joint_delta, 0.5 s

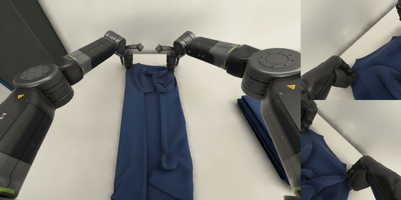R joints 102 14 -110 48 -96 45 -145, 742 -111 18, 0 0 -100, 99 12 0, 1, tips 15 32 125, 22 48 125, 2 48 126, -13 47 121, -27 49 109. L joints 93 12 -88 40 70 -52 27, 758 118 17, 1 -1 -100, -99 11 -1, 0, tips 14 -42 123, 20 -49 125, 2 -48 126, -13 -47 122, -28 -49 109. Torso joints 190. Base. Head 0 43. Camera 150 0 466, 62 0 -79, 0 -100 0

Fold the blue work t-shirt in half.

R507507496515491497514499t503532487i496484492m502491495r500499500l500500500 L504510498521493497513501t504474487i499516493m503509496l501499500 B500500500
